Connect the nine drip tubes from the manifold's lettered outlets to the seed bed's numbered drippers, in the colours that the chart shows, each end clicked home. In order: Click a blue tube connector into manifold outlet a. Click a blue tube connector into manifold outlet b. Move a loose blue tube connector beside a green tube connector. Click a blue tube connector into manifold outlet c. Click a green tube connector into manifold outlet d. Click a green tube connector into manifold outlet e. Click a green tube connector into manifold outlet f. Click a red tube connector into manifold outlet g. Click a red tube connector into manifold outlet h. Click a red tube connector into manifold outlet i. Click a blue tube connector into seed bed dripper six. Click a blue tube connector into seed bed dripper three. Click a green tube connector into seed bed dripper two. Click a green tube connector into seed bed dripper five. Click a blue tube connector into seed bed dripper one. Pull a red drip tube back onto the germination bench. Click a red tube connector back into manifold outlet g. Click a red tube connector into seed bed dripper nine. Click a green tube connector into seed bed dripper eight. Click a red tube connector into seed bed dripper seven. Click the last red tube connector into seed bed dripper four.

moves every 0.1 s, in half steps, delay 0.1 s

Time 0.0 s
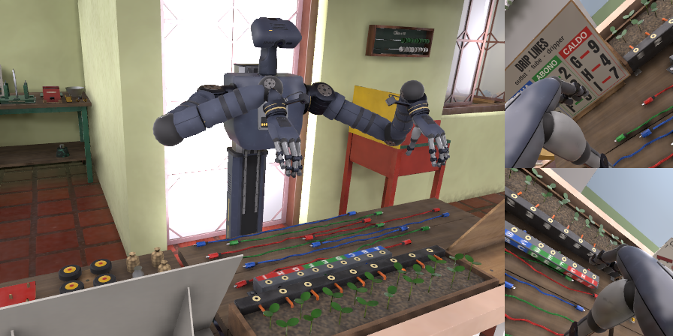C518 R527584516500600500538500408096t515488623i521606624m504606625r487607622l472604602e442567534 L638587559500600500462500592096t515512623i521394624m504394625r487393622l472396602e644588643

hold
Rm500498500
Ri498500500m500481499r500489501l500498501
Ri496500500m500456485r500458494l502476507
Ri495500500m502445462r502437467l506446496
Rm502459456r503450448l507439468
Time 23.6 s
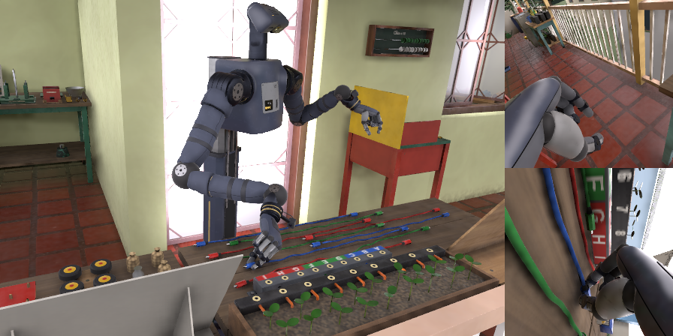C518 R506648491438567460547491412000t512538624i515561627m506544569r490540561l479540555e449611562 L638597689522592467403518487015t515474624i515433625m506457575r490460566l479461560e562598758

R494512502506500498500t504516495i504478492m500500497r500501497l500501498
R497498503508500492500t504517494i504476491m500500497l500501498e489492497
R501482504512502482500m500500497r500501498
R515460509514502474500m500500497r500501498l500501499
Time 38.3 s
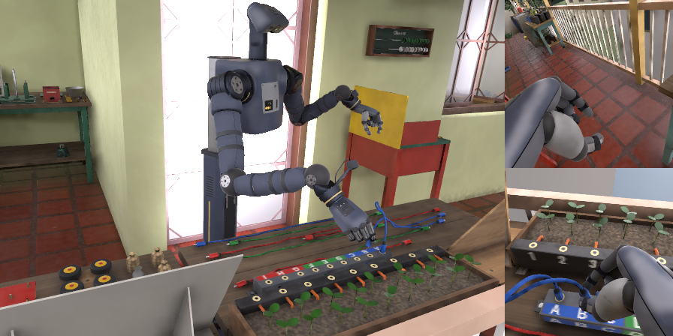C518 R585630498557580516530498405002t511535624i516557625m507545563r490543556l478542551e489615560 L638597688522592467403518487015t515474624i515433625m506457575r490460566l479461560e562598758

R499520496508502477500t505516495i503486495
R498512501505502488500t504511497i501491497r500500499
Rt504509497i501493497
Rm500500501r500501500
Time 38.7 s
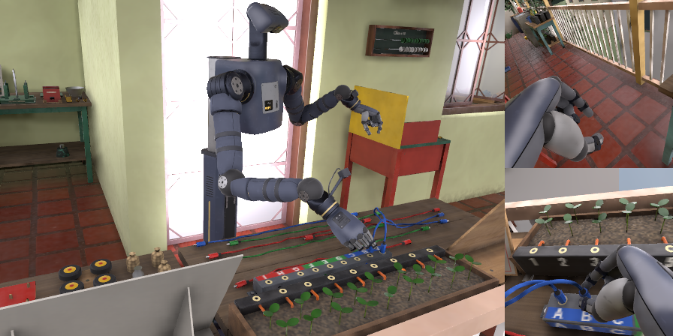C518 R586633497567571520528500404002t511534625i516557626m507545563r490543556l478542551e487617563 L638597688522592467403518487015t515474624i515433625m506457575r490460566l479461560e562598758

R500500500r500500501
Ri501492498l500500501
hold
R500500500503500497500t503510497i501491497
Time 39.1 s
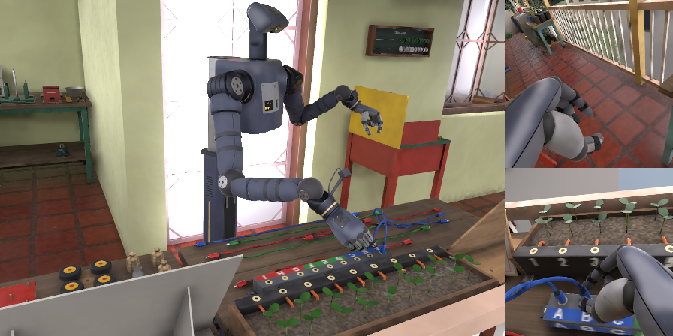C518 R586633497567571520528500404002t512534624i516558625m507545563r490543557l478542551e487617563 L638597688522592467403518487015t515474624i515433625m506457575r490460566l479461560e562598758

R498504499509500496500i502490497r500500499
R497508497513500494500m500500499l501500499
R497508497
R499510498
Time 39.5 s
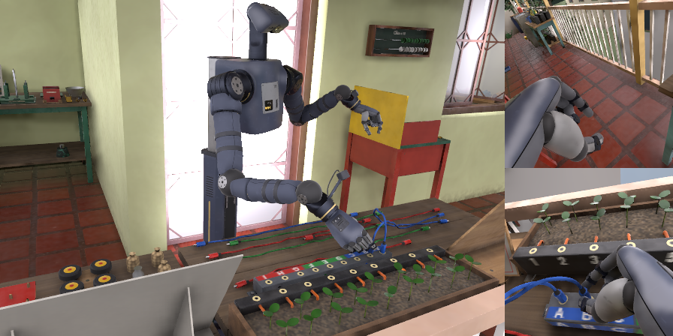C518 R586634497570568524528505404002t512534624i517558626m507545563r490543556l478542551e487617563 L638597688522592467403518487015t515474624i515433625m506457575r490460566l479461560e562598758

R500514500
R499516502498500501500t502511497
R499514502t502513497i501488496
Rt501515496i502486495
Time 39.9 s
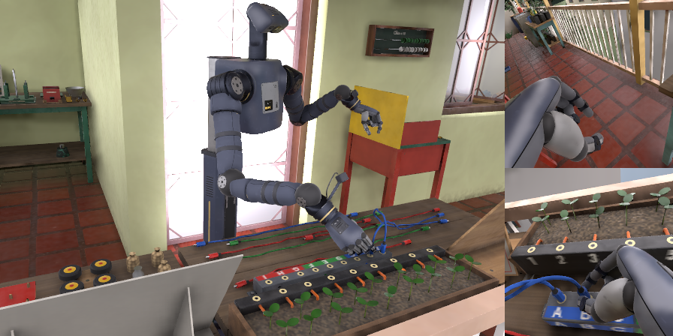C518 R586635497570568524528504404002t514535624i517558626m507545563r490543556l478542551e487617563 L638597689522592467403518487015t515474624i515433625m506457575r490460566l479461560e562598758

Rt501516495i502484494
Rt500518494i502482493
Rt501520492i503480491
R500506500
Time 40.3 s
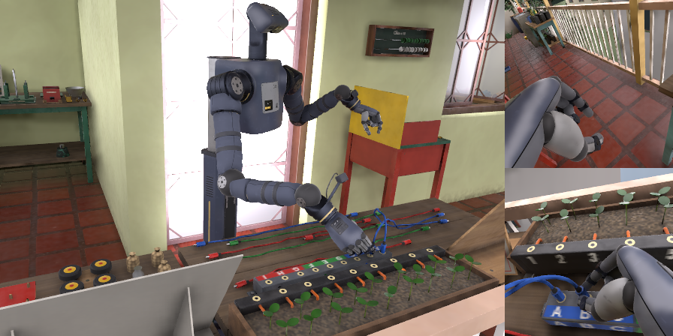C518 R586635497570567524528504404001t514535624i516557625m507545562r490543556l478542551e487617563 L638597689522592467403518487015t515474624i515433625m506457575r490460566l479461560e562598758

R500502500502500501500
R501494498i498482492
R501494496
R497500497t505511496i498492496
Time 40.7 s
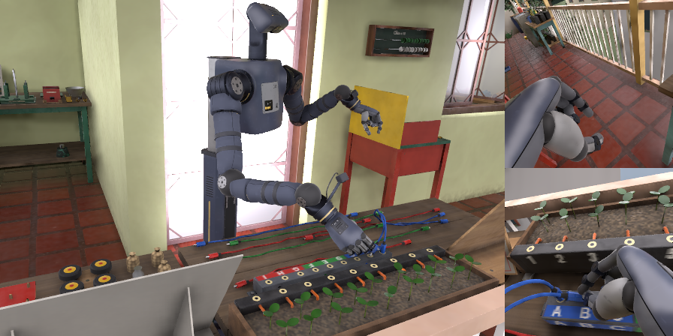C518 R586635497570568524528505404000t511544621i521547622m507545562r490543556l478542551e487617563 L638597688522592467403518487015t515474624i515433625m506457575r490460566l479461560e562598758

R496506499498500501500t504493503i495508503m499499506r500499505l500499504
R498508501498500499500t504496503i496505503m499499512r500498510l500497509
Rt504498503r500498509
Rt503502501i500499501m500500506
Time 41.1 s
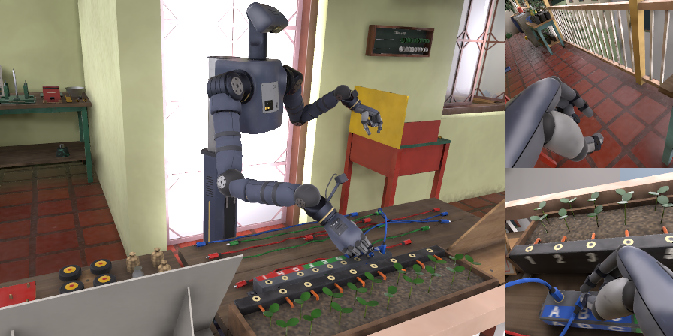C518 R585636496570567524528504404000t513539624i517551625m506543571r490541563l478539557e487617563 L638597689522592467403518487015t515474624i515433625m506457575r490460566l479461560e562598758

hold
Rt503510497i501492497m500500499r500500499l501501499
Rt503517493i502484493m500500497r500500497l501501497
Rt504522491i503481491
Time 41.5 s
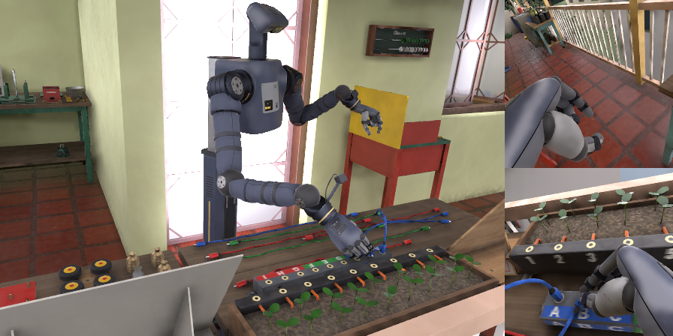C518 R585636496570567524528504404000t513540624i517550625m506544574r490540565l479539559e486617563 L638597689522592467403518487015t515474624i515433625m506457575r490460566l479461560e562598758

R500502500t503517493i501485493m500500497r500500497l501500497
R500496500t503517493i498484492m500500497r500500497l501500498
R498496501495498503500t506518493i502483492m500500497l500500498
R499492498489494507500m500500497r500500497l500500498
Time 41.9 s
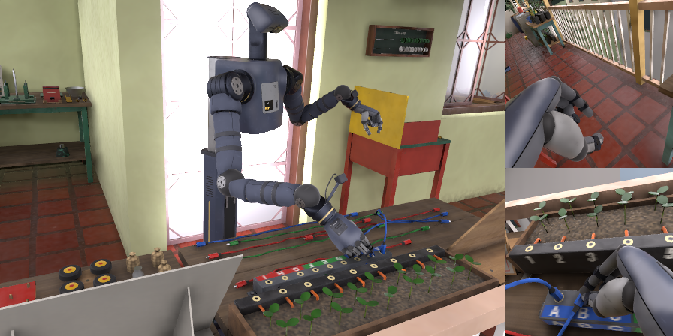C518 R585636497570568523528504404000t510543623i518549625m506544569r490540561l479539555e486617563 L638597689522592467403518487015t515474624i515433625m506457575r490460566l479461560e562598758

R499488498482488511500t506515494i502486493r500500499
R498486501477484514500t506502498i501499498m500500502r500500502l500500502
R499486502475484517500t505488501i498514501m500500506r500500504l500500504
R498484501474484517500t505483501i498518501m500500506r500499504
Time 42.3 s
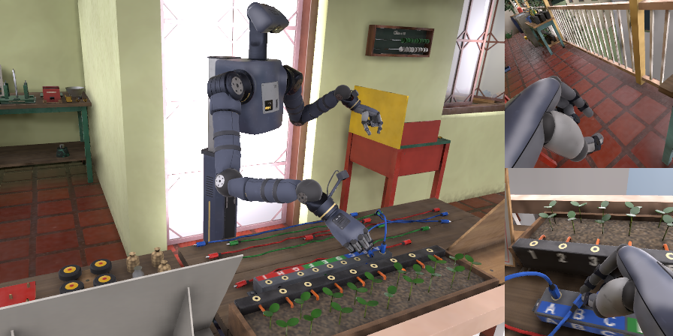C518 R584634496561577519538493408000t511542623i517551624m506544569r490540561l479539555e485616560 L638597688522592467403518487015t515474624i515433625m506457575r490460566l479461560e562598758

R500484500474482517500m500500502r500500502
R501486502474482517500m500500502r500500502l500500502
R499486502474482517500m500500501
R499486502474482517500r500500502
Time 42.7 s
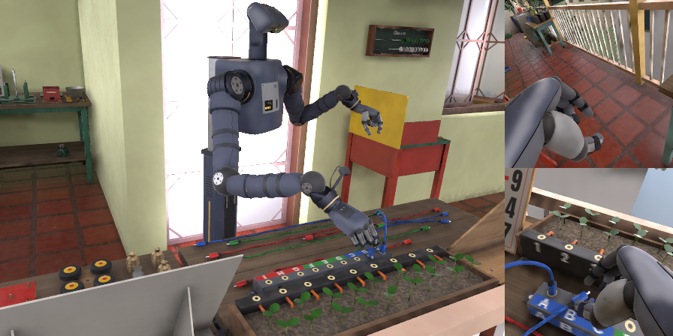C518 R584631496548587509551481416014t515526624i515567625m506544574r490540565l479539559e483613556 L638597688522592467403518487015t515474624i515433625m506457575r490460566l479461560e562598758

R501486504474484517500
R501486504474484517500
R501488504474482517500
R501486504474482517500
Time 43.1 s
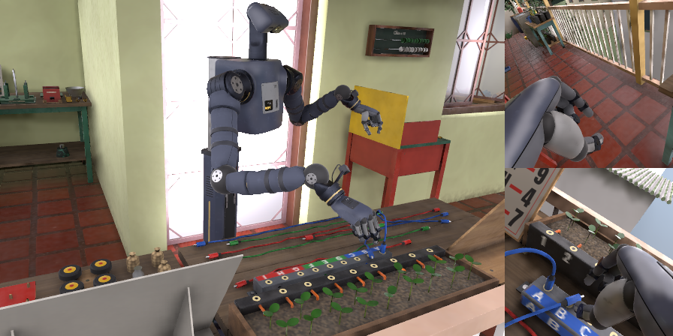C518 R583628496535594496564473429015t515525624i515567625m506544574r490540566l479539559e482610552 L638597689522592467403518487015t515474624i515433625m506457575r490460566l479461560e562598758

R503486505474482517500
R504488507474484517500
R506492509475484517500
R509494510474482517500
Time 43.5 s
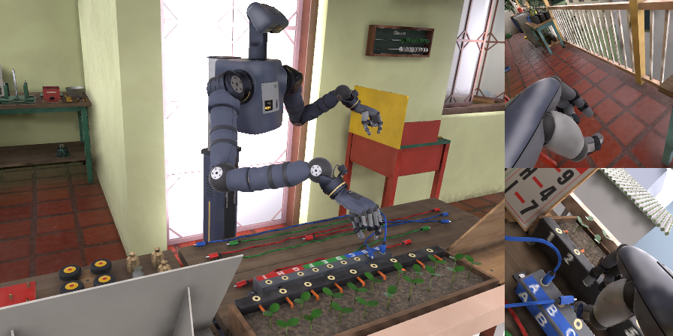C518 R584626497524595480577469444015t515525624i515567625m506544574r490540566l479539559e481607549 L638597688522592467403518487015t515474624i515433625m506457575r490460566l479461560e562598758

R509498510474482517500
R509502512474482517500
R509506510474484517500
R509510510474484517500
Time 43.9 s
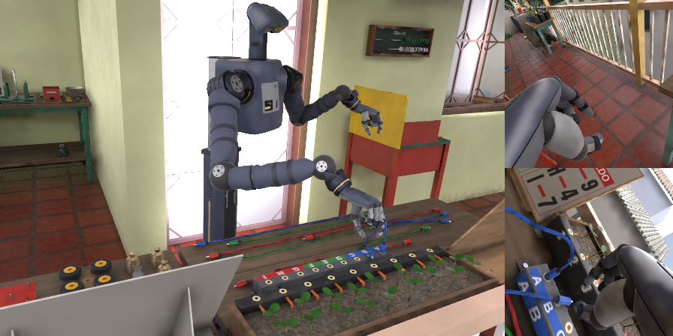C518 R585625499515592464588471461015t515525624i515567625m506544574r490540566l479539559e482605546 L638597688522592467403518487015t515474624i515433625m506457575r490460566l479461560e562598758

R506512509475482517500
R506512507475482517500
R503512505474482517500
R503514505474482517500
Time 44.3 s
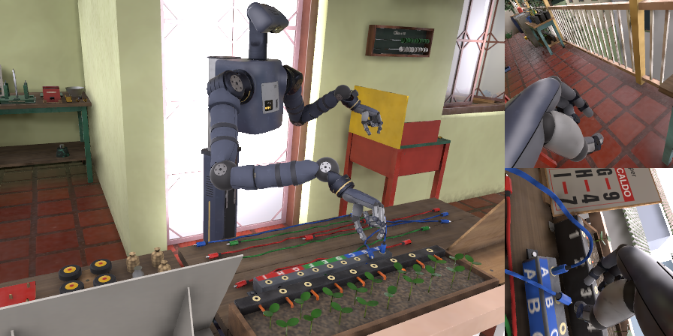C518 R587628500509585448595477479015t515525624i515567625m506544574r490540566l479539559e482604545 L638597688522592467403518487015t515474624i515433625m506457575r490460566l479461560e562598758

R503514505473484515500
R501512504473484515500
R499510504475484517500
R499506502481486513500
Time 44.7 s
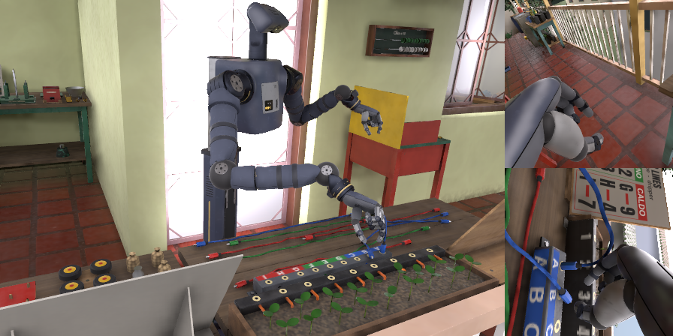C518 R587630500506573432599487495015t515525624i515567625m506544574r490540566l479539559e482603544 L638597689522592467403518487015t515474624i515433625m506457575r490460566l479461560e562598758

R501504502487490507500
R500502500495496503500
hold
hold
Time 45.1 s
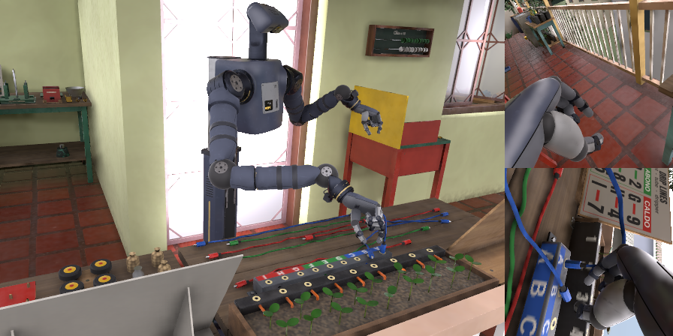C518 R587631500506568427600492501015t515525624i515567625m506544574r490540566l479539559e481602544 L638597688522592467403518487015t515474624i515433625m506457575r490460566l479461560e562598758

hold
R499502488500502500500
R496506478500504500500
R498518484
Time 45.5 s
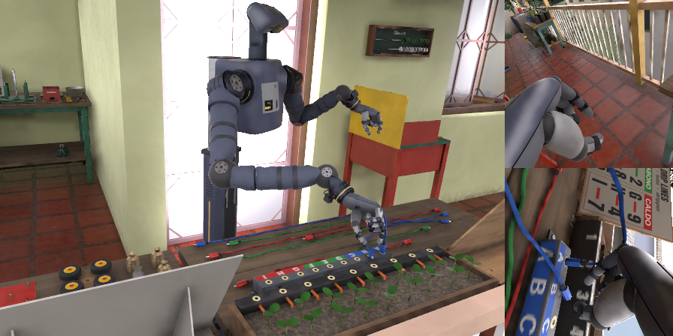C518 R587631498505568427600493500015t515525624i515567625m506544574r490540566l479539559e481602543 L638597689522592467403518487015t515474624i515433625m506457575r490460566l479461560e562598758

R498530494
R500534500
R500530500
R500520500
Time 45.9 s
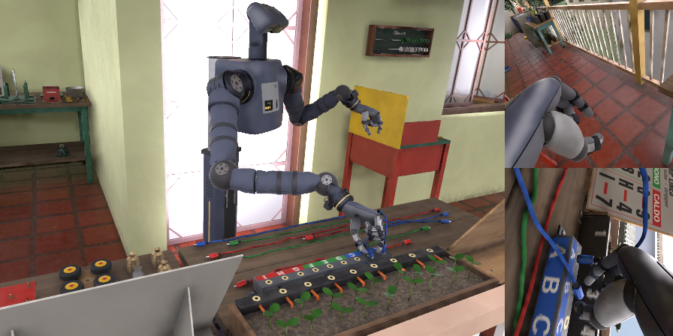C518 R587637497505568427600492500015t515525624i515567625m506544574r490540566l479539559e482604545 L638597689522592467403518487015t515474624i515433625m506457575r490460566l479461560e562598758

R500512500
hold
Ri500502500
Rt501503500i500497500
Rt501504500i500496500
